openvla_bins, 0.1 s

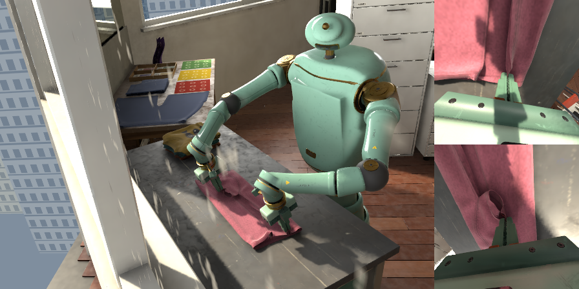R 7 169 1482, 34 76 55, -81 53 -24, 3. L 230 276 1260, 34 76 56, 82 -53 22, 2. Base. Camera 1676, -8 -88 -47

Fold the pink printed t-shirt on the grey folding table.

126 129 127 128 128 128 51 125 129 127 128 128 128 47 128 128 128
